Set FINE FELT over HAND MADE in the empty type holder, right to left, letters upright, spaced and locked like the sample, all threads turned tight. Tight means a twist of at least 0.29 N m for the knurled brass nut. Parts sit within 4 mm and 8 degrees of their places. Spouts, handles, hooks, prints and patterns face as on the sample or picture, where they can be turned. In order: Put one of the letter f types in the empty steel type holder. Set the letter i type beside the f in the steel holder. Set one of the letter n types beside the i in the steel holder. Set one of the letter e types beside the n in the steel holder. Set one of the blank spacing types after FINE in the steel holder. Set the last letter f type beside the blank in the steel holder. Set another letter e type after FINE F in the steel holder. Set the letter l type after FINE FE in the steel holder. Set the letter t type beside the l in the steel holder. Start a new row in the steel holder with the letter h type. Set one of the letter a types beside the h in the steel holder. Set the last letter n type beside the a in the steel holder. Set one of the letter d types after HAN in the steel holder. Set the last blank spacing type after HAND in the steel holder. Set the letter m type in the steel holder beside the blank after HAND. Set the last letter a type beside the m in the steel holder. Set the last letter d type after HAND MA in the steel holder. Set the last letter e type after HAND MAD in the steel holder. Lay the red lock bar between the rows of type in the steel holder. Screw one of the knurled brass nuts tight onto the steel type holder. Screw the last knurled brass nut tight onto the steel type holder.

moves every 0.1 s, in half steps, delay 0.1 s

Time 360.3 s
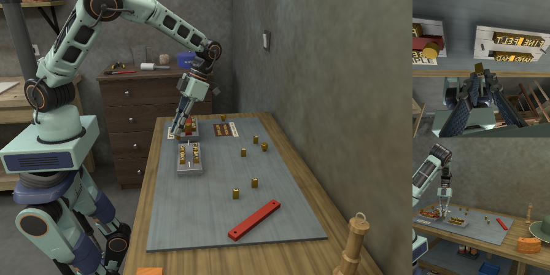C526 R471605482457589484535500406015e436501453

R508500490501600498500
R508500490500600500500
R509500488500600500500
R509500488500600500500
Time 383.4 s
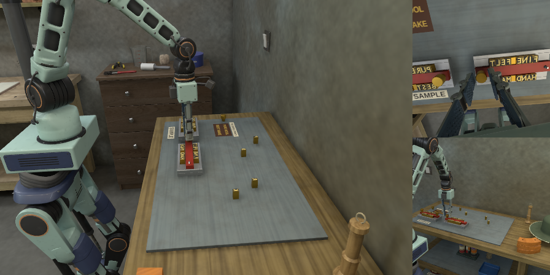C526 R480608483499600500534500406032e415485457

R500500500502384501500
R500500500500384500500
R500500500500384500500e511520455
R500500500500384500500
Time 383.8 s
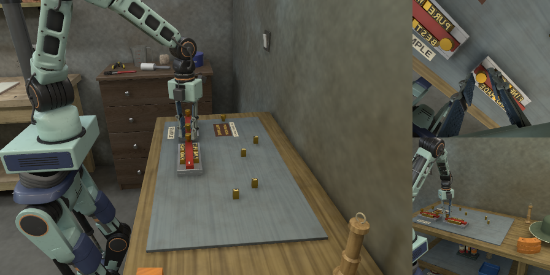C526 R480608483499600500595500468032e416488449

R501500498500384500500
R500502500500384500500
R500502500500384500500e515536448
R500500500500384500500
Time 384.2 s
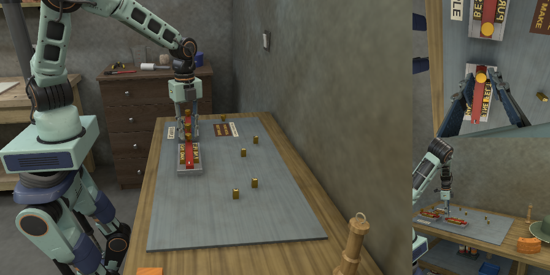C526 R480608483499600500578500562032e419496436

R500500500500382500500
R500500500500384500500
R500500500500384500500e520548454
R500500500500384500500
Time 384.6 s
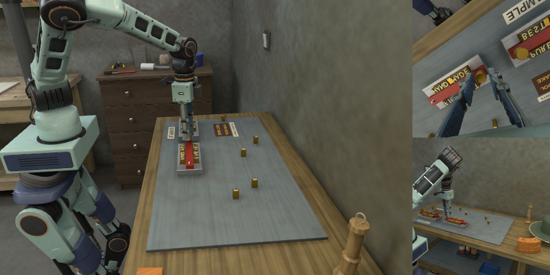C526 R480608483500600500511500599032e422502428

R500502500500390500500
R500502500500414500500
R500500500499446502500
R500500500499472502500
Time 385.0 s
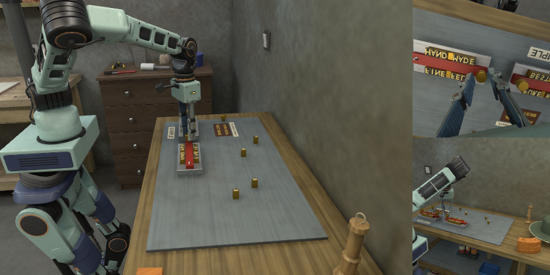C526 R480608482499600500440500580032e426513419

hold
hold
hold
R500500500500500500489
hold
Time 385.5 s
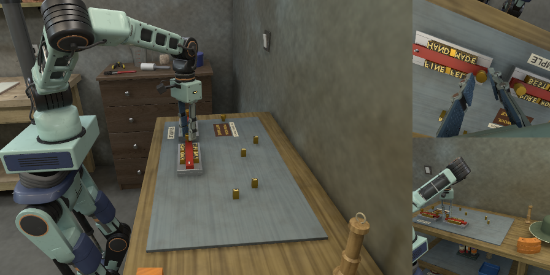C526 R480608483499600500436499577032e426513419

hold
hold
R500500500500510500500
R500500500500528500500
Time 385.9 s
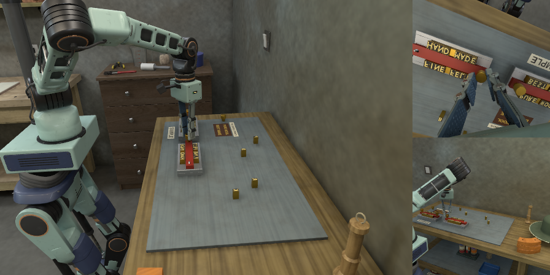C526 R480608483499600500436499577022e426513419

R500500500500554500500e491482512
R500500500500584500500
R500500500500602500500
R500500500498608499500
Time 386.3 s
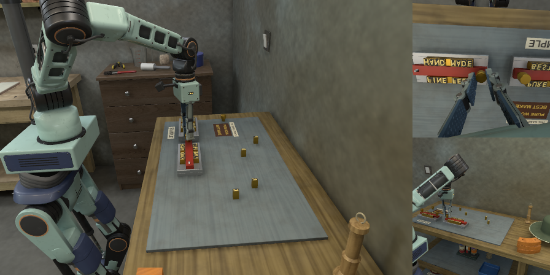C526 R480608483499600500482499598022e423506424

R500500500498610499500e485458539
R500500500500610500500
R500500500500608500500
R500500500497608501500
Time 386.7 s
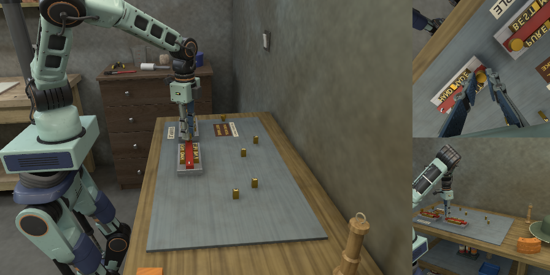C526 R480608483499600501553500585023e421500431

R499500502497610501500
R499500502498608499500e487472544
R499500502500608500500
R502500501500608500500
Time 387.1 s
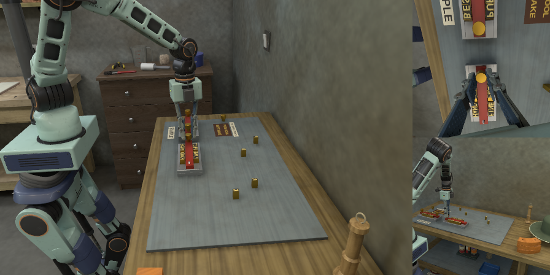C526 R480608483499600500600501508022e417491443

R502500501498610499500
R502500501498610499500
R502500501500610500500
R502500501500608500500e495490530
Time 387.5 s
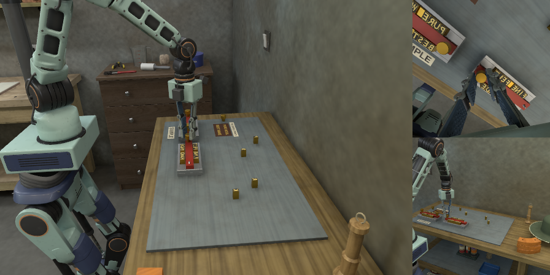C526 R480608483499600500580501440022e416488451

R502500501500610500500
R502500501500610500500
R502500501500608500500
R502500501500610500500
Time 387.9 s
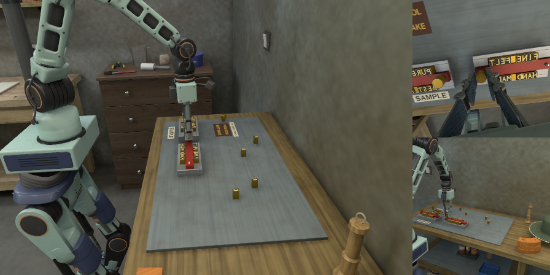C526 R480608483499600500509500400022e415485458

R502500501498610499500e498494523
R502500501498608499500
R502500501500610500500
R502500501500610500500
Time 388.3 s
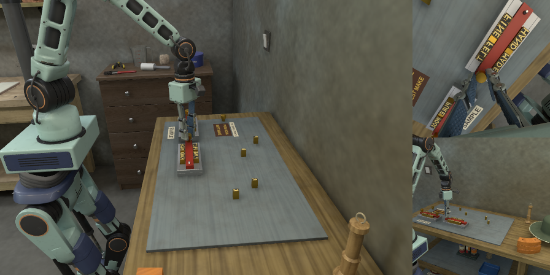C526 R480608483499600500433499426022e414484464

R502500501500608500500
R500500500500608500500
R500500500498610499500
R500500500498610499500e499500513
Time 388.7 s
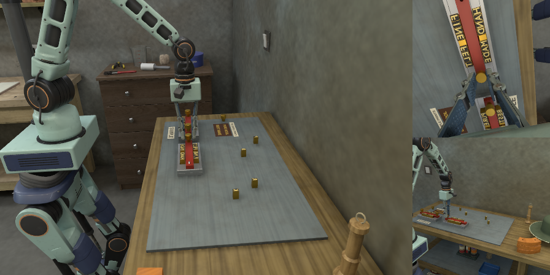C526 R480608483499600500401499511022e413483470

R500500500500610500500
R500500500500608500500
R500500500500594500500
R500500500500566500500
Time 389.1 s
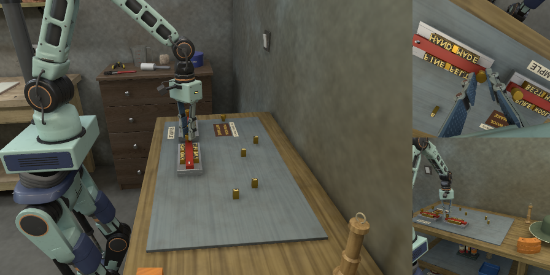C526 R480609483499600500440499580022e413483473

R500498500500538500500
hold
R500498500500502500500
hold
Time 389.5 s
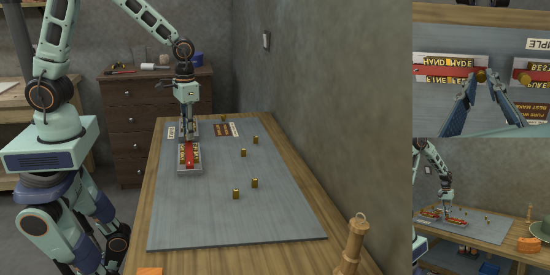C526 R480609483499600500462500592022e413483473

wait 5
R500496500500500500509
hold
R500498500
hold
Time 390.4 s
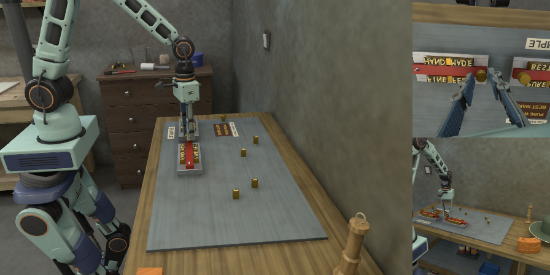C526 R480608483499600500462500592032e412483473

R500502500500490500500
R500502500500474500500
R498502499500448500500
R500502500500416500500
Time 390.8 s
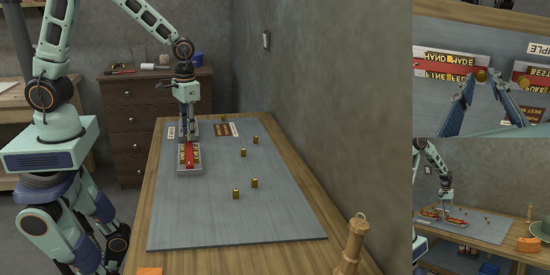C526 R480608483499600500443499582032e413483473

R500502500500396500500
R500500500500392500500
R500500500500390500500e503502475
R500500500500388500500
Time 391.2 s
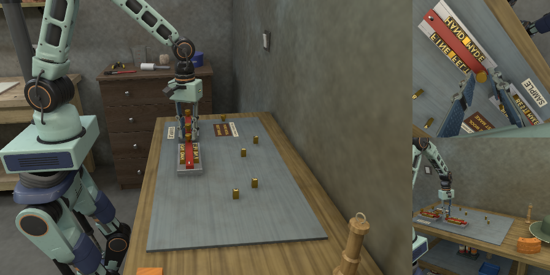C526 R480608483499600500401499515032e413483469

R501500498500392500500
R500500500500390500500
R498500499500390500500
R498500499500390500500
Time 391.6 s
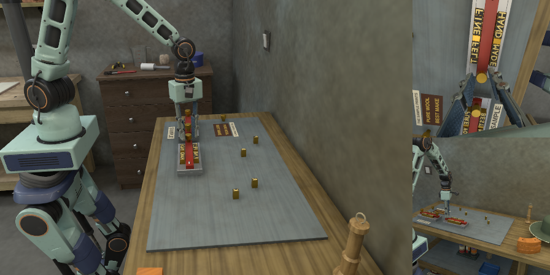C526 R480608483499600500416499445032e414484466

R500500500500390500500e507506471
R500500500499392502500
R500500500499390502500
R501500503502390501500
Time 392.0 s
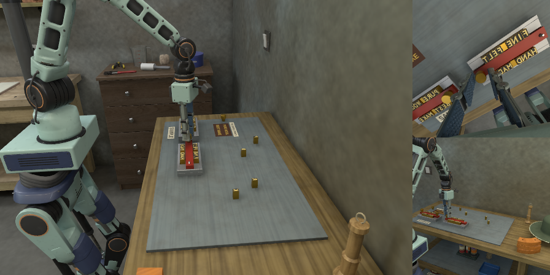C526 R480608483499600500495499400032e415485459

R500500500502390501500
R501500498500390500500e505512465
R500500500500390500500
R500502500500390500500
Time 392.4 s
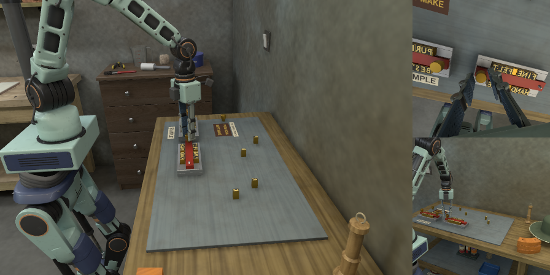C526 R480608483499600500571501430032e416487452

R500500500500390500500e509516459
R500500500500390500500
R500500500500390500500
R500502500500390500500
